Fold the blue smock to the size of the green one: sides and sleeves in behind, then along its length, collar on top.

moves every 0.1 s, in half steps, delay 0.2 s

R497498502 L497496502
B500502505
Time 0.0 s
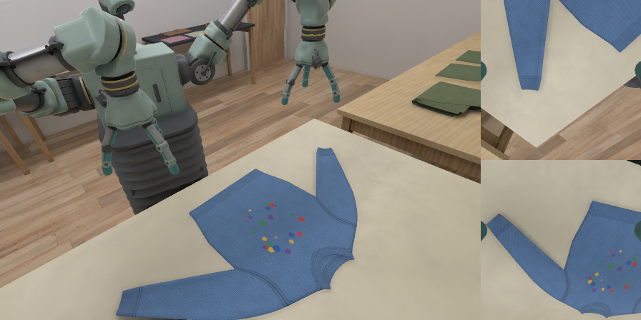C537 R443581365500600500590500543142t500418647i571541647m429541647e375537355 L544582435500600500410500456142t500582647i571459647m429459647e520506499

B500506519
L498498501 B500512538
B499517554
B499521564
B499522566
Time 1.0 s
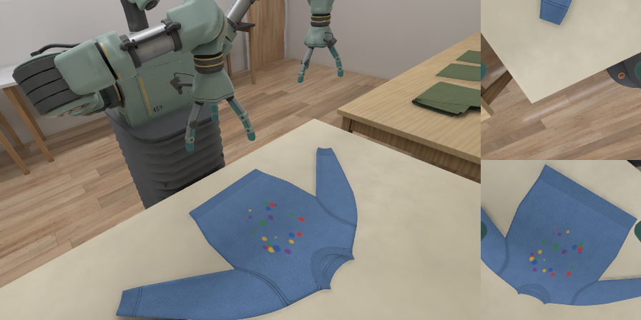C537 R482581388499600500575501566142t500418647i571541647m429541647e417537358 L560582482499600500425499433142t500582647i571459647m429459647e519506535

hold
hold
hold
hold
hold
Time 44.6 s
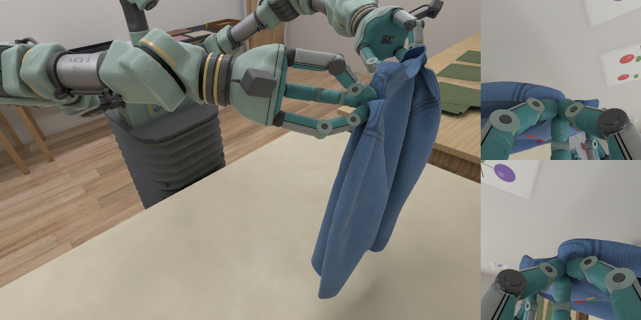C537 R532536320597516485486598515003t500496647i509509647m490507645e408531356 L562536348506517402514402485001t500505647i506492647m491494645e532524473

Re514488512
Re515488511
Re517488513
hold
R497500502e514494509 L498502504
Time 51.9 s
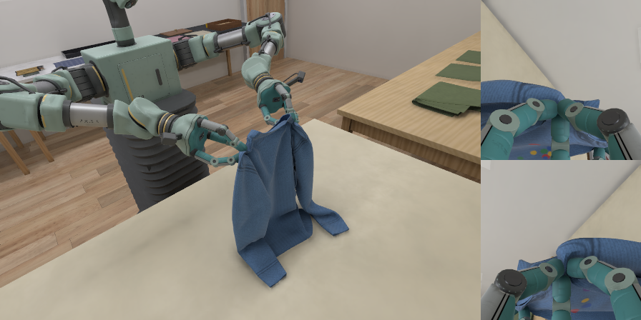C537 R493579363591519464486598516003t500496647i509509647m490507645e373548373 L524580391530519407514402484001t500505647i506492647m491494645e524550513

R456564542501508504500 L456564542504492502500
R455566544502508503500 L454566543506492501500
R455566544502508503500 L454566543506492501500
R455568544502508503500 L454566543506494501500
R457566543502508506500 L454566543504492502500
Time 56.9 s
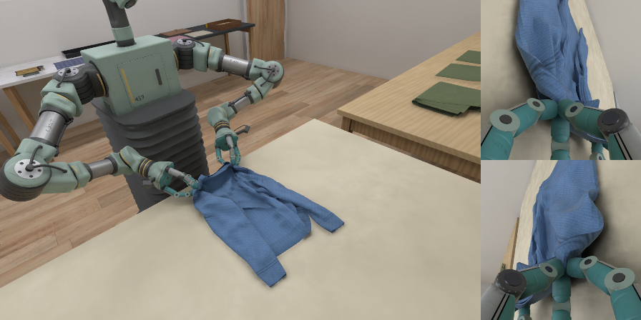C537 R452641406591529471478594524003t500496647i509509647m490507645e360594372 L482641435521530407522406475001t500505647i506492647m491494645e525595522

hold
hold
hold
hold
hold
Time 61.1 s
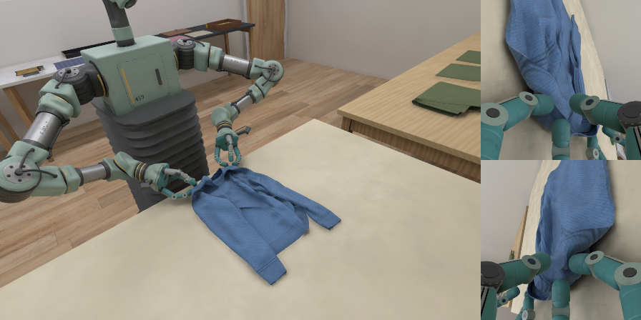C537 R450642408594526478479595522029t500476647i519511646m481511646e354596372 L480642437514526404521405477027t500522646i518489646m481489645e525596528

Ri499500500
R500496500 L498496501m501500500
R498496501503500500500
R493494497510498507500e479484495 L502494506506502508500
R487492492518494512500 L507492513513506515500e511464529
R478490486524492517500e448450493 L514490522519508523500e516450553
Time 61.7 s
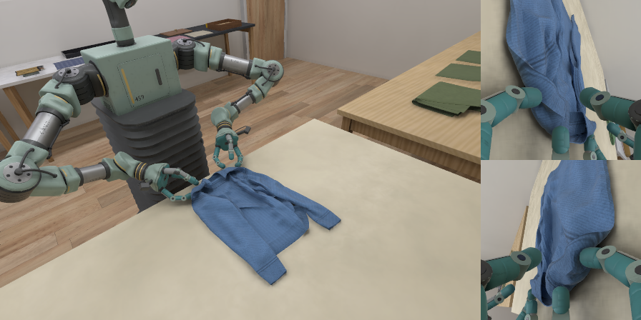C537 R450641408594526479479595523042t500471646i525515647m475515647e354596372 L480641437513526404521405477041t500529647i525485647m475486647e525596528

R472488481527490520500e441438493 L519490530521510526500e512442565
R466488480528490522500e433436496 L523488532523510528500e511438571
R466486477528490522500e433438499 L526486533521510526500e507438571
R466484477526494523500 L527484530525504524500
R471482477525500524500 L526482526526500523500
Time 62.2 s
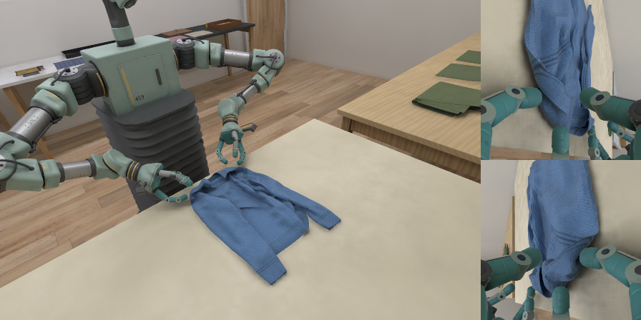C537 R445641405591539489467587536042t500471646i525515647m475515647e345587371 L483641441504540408533413464041t500529647i525485647m475485647e527588537

R471480477524504527500e471436501 L526480523529496523500e504430522
R475480476523504528500e476436500 L525480521531496522500e504430519
R475478476524504530500e486456501 L528478522531496522500e500430517
R477476475524504530500e490430503 L527476520531496519500e497428510
R479474474524506530500e500422503 L527474520531494519500e498420504
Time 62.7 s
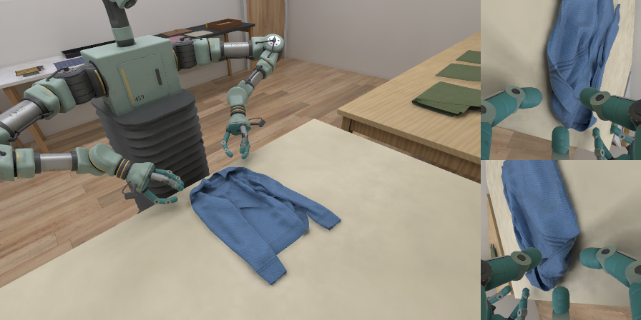C537 R439638400583555497453573550042t500471646i525515647m475515647e336575371 L488638446496556417546427449041t500529647i525485647m475485647e528575545

R481472474523506528500e510410503 L526472519531494519500e495418494
R485472476523506528500e520408503 L524472517531494522500e492414489
R488468477522506531500e530402508 L522468514532494521500e491406477
R491466477517506534500e547390511 L521464509534492517500e485394459
R492462479512508538500e560380516 L519460506538492512500e479382444
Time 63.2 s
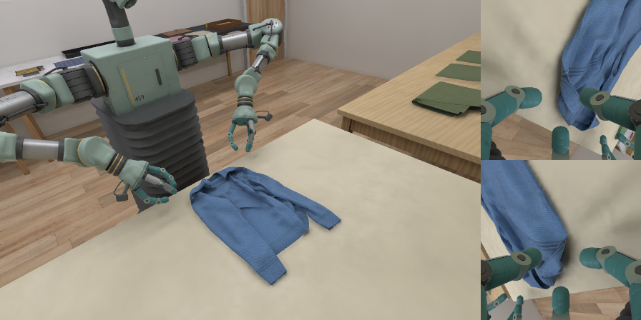C537 R435634396571570504443555561042t500471646i525515647m475515647e335561372 L494634450490571430556446438041t500529647i525485647m475485647e527561546

R495458479509510540500e571378523 L520458503540490508500e471376432
R498454480509510543500e570390526 L523454501541490505500e465384431
R500448480509510543500e563410526 L522450499542490504500e466402436
R501448484509510540500e552436521 L518450497539492506500e473430445
R501460494e537462513 L506462498529494506500e483460463
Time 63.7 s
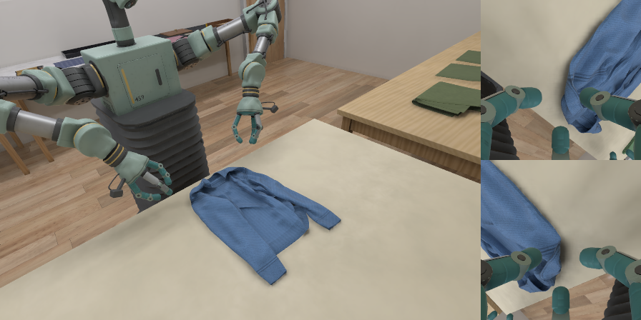C537 R434628391552585507435534568042t500471646i525515647m475515647e344540375 L498628451489585449563467430041t500529647i525485647m475485647e523540538

R498476501506504515500 L499476498
R498490504
hold
hold
hold
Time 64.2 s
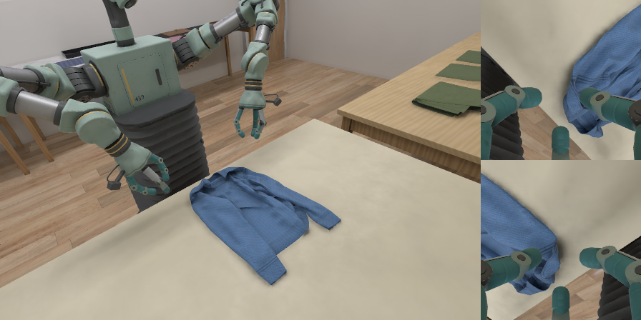C537 R434622389539592509434521572042t500471646i525515647m475515647e350532378 L500622451488592462566479428041t500529647i525485647m475485647e520530532

B501500500
B507500500
B518500500
B531500499
B541500499
B547500499
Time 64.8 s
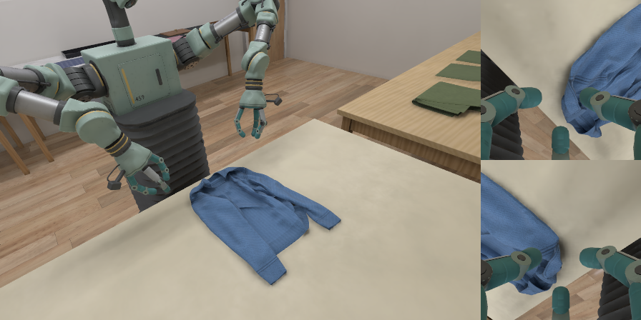C537 R435622388539592509434522572042t500471646i525515647m475515647e353532375 L501622449488592462566479428041t500529647i525485647m475485647e522531529

B550500500
B548500499
B543500499
B535500499
B524500500
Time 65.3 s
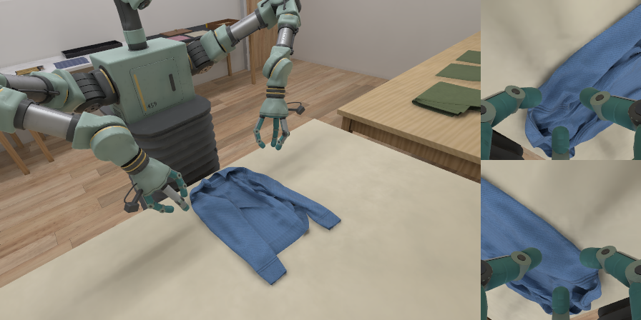C537 R452623369539592509434521572042t500471646i525515647m475515647e368532358 L518623430488592463566480428041t500529647i525485647m475485647e538531512

L496496505 B512500500
hold
hold
hold
hold
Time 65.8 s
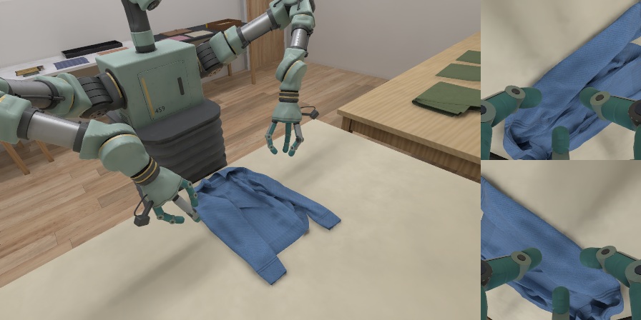C537 R459622361539592509434521572042t500471646i525515647m475515647e375531351 L525622423487592463566479428041t500529647i525485647m475485647e545530504

hold
hold
hold
hold
hold
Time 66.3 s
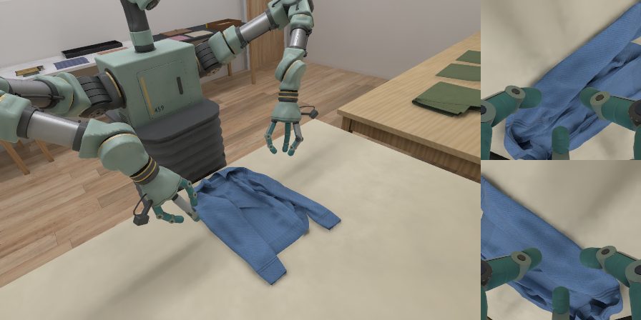C537 R459622361539592509434521572042t500471646i525515647m475515647e375532351 L525622423488592463566479428041t500529647i525485647m475485647e545531504

hold
hold
R506498498500500503500t500502500i498498500m502499500 L503498493502500499500t500497500i498501500m502501500
R516498496498500504500i497498499m503498499e525508494 L506498484503500498500t500497499i497502499m503502499e504508478
R536498489497502510500t500507498i491494497m510494497e547516491 L514498465509498496500t500492498i491505497m509505497e505514455
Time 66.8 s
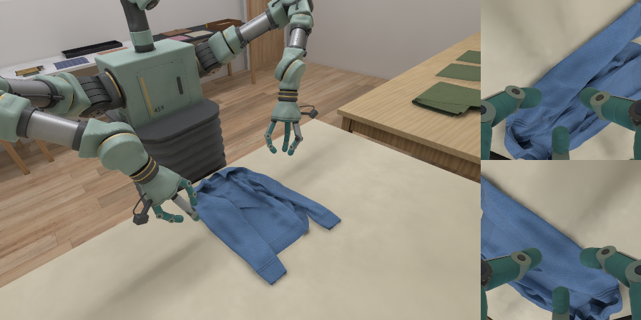C537 R458622362539592509434521572042t500471646i525515647m475515647e375532351 L525622423488592462566479428041t500529647i525485647m475485647e545531504

R556500479495502513500t500502499i497498499m503499499e571526489 L523500446515498494500t500498499i498501499m502501499e505522432
R578504468492502520500t500506498i493496497m507496497e601532489 L534504424521496492500t500495498i495503498m505503498e501528406
R594508462491504526500t500498502i504502502m497502502e623538493 L541508409526496489500t500503501i503499502m497498502e498538384
R601512459489504530500e638546500 L543512402528496487500e492548373
R604514460489504530500i505503502e643552508 L542516401528496487500i503498502e486558367
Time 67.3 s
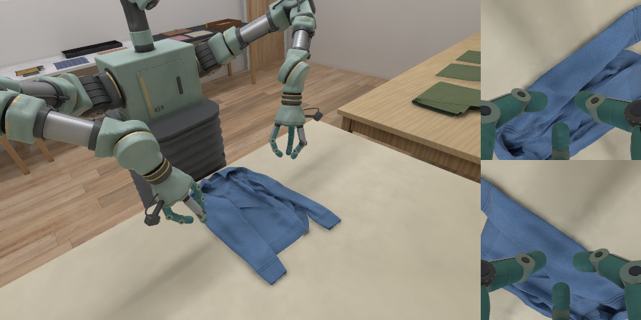C537 R466623359533594506433518572029t500476645i519511645m481511645e384534349 L528623416491594469566482427029t500523645i520488645m481488645e545533495

R601518459489504530500t500499500e647550520 L540518402528496487500e478562366
R598520459489504530500e649550533 L540522405528496487500m499500500e466558364
R593524458491504526500e642562536 L539526408526498489500e461570368
R590530457494502522500m499500500e633576538 L539532410521498492500e456580374
R585542457497502517500 L540542415515498497500
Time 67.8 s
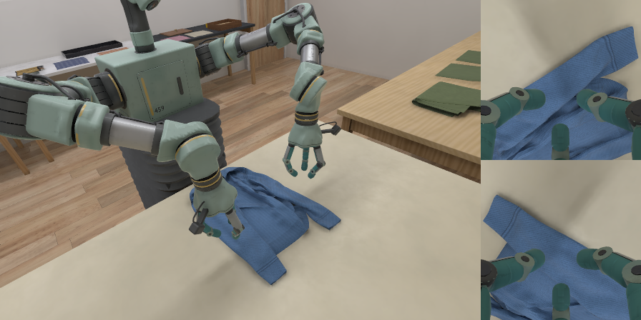C537 R485626349513599500432509573035t500474647i522513647m478513647e411542351 L537626397499599487567491426035t500526646i522487647m478487647e542542471

R580552457501500512500 L539550418510498500500
R570556460 L536556430507498503500
R557554466502500503500 L530554442504500502500
R540542474 L521542458
R526530484501500502500 L515530472501500502500
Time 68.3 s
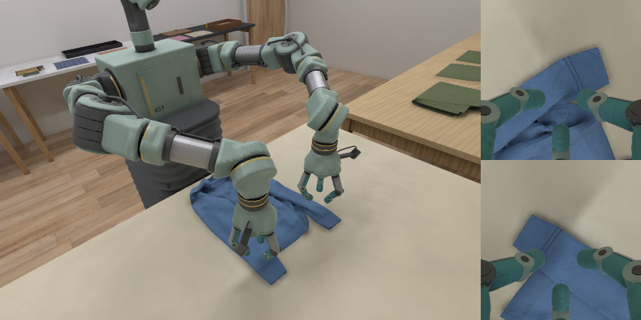C537 R501635341501600499432501574036t500474647i523513647m478513647e433557358 L545635381501600499567498426035t500526646i522487647m478487647e533558450

R511516492
R503508498500500500500
hold
hold
hold
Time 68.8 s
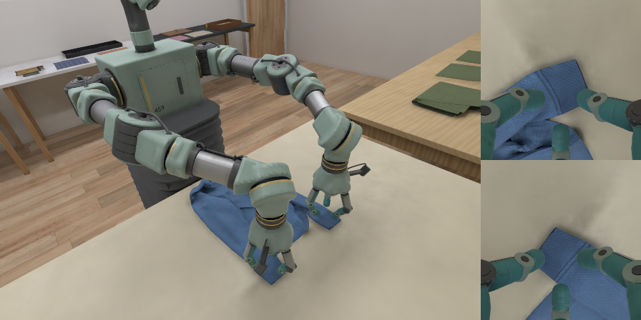C537 R507641337500600500432500574036t500474647i523513647m478513647e443567364 L548641374500600500567501426035t500526646i522487647m478487647e526568441

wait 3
R494496505 L496496505
hold
hold
R495496504 L496498505
hold
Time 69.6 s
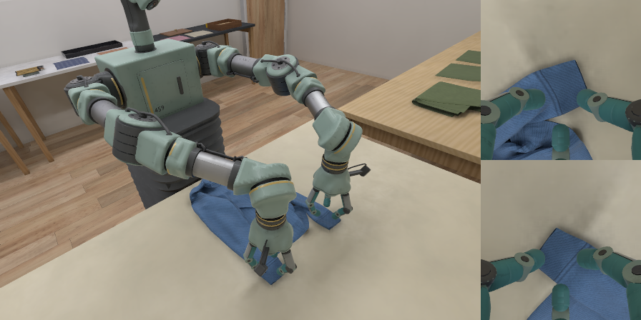C537 R507641337500600500432500574036t500474647i523513647m478513647e442568364 L548641374500600500567500426035t500526646i522487647m478487647e526568441

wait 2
R498500504 L497502507
R499506506 L497506510
R501514509 L498514511
R500522510 L497520512
R500526510 L498526511
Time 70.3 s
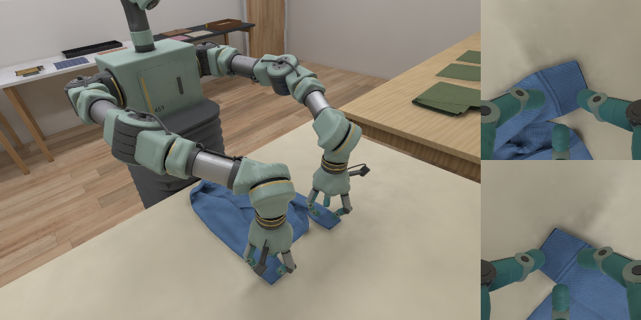C537 R507642337500600500432500574036t500474647i523513647m478513647e442568364 L548642375500600500567500426035t500526646i522487647m478487647e527568441

R497528507 L496528508
R498524504 L497524507
R498520504 L496520505
hold
L497504502
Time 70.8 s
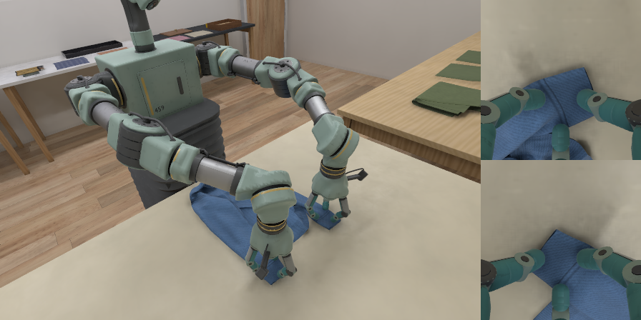C537 R507647338500600500432500574036t500474647i523513647m478513647e443571365 L548647376500600500567500426035t500526646i522487647m478487647e528571442

R495500504
hold
hold
hold
Rt500504500i497498500m503498500 Lt500496500i497502500m503502500
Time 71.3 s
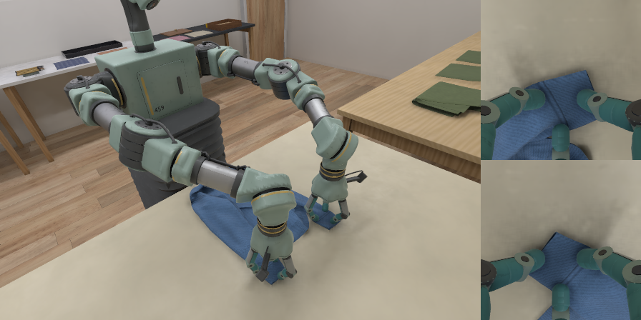C537 R508648338500600500432500574035t500474647i522513646m478512647e444572365 L548648376500600500568500426035t500526646i522487647m478487646e528572442

Rt500505500i496498500m504498500 Li496503500m504502500
Rt500505500m504498500 Lt500496500i496503500
Rt500505500i496498500m504498500 Lt500496500i496503500m504502500
Rt500505500i496498500m504498500 Lt500496500i496502500m504502500
Rt500505500m504498500 Lt500496500i496502500m504502500
Rt500505500i496498500m504498500 Lt500496500i496502500m504503500
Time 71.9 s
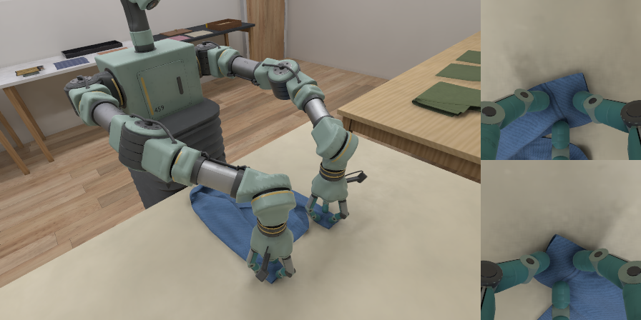C537 R508648338500600500432500574026t500480647i519511646m482510646e444573365 L548648376500600500567500426026t500521646i518490646m482489646e528572442

Rt500505500i496498500m504498500 Lt500496500i496502500m504503500
Rt500505500m504498500 Lt500496500i496502500m504503500
Rt500505500i496498500m504497500 Lt500496500i496502500m504502500
Rt500505500i496498500m504497500 Lt500496500i496503500m504502500
Rt500505500i496498500m504497500 Lt500496500i496503500m504502500
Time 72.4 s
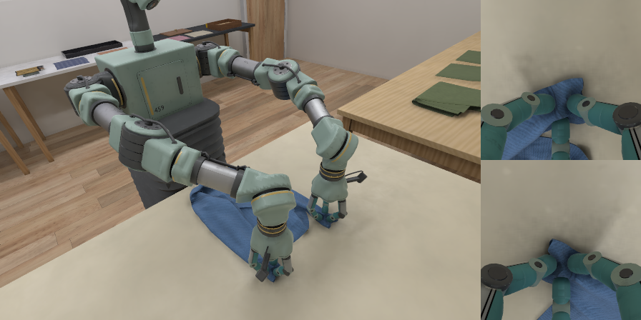C537 R508648338500600500432500574013t500487647i513508646m487508646e444573365 L548648376500600500567500426013t500515646i512493646m487493646e528572442

Rt500506500i496497500m504497500 Lt500496500i496503500m504503500
Rt500506499i496497500m504497500 Lt500496500i495503500m504503500
Rt500505499i495497500m505496500 Lt500495500m505503500
Rt500502498i494496499m502498499 Lt500494499i499501499m506503499
Rt500505498i497497498m504497498 Lt500497499i497502498m503502498
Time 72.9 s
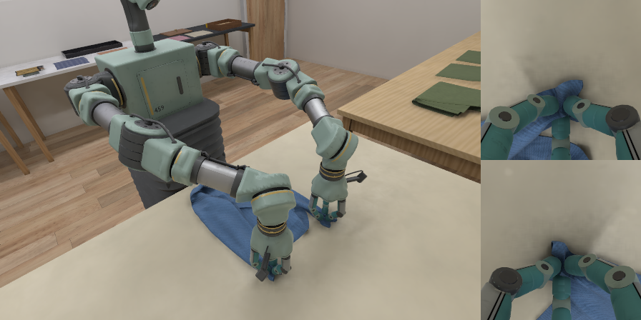C537 R508648338500600500432500574005t500492648i510507647m491506648e444572365 L548648376500600500567500426006t500511647i509495648m491495647e528572442

Rt500514493i486491491m514491491 Lt500489494i485509491m514508491
Rt500522488i477486483m524486483 Lt500481489i475514483m524514483
Rt500527483i471482476m530482476 Lt500476484i468518475m530518475
Rt500526483
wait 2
R494496502 L498496504
R494488502500502500500 L497488507
R491474501 L499474508500498500500
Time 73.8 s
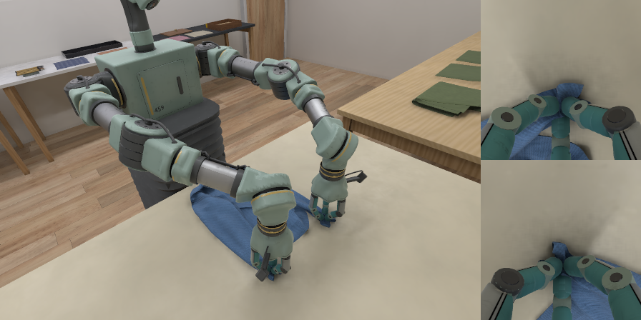C537 R508648338500600500432500574003t500493648i509507648m492506648e444572365 L548648376500600500567500426003t500509647i509495647m492495647e527572442

R488460501500504500500 L499460513500496500500
R484450502500506500500 L500450517499494498500
R478448501500508500500 L501448522500492500500
R473448497500510500500 L507448527500490500500
R469452495500510500500 L508454529500490500500
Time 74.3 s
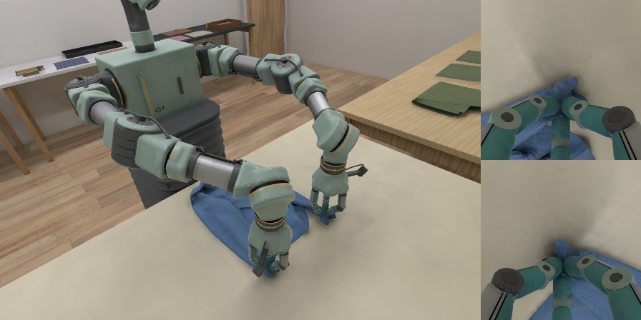C537 R506643338500600500434500575003t500493648i509507648m492506648e442569363 L549643377500600500569500428003t500509647i509495647m492495647e529568444

R471462494500510500500 L510462527500490500500
R475472496 L505472524
R483482497500504500500 L504482516
L500488510500498500500
L499494506
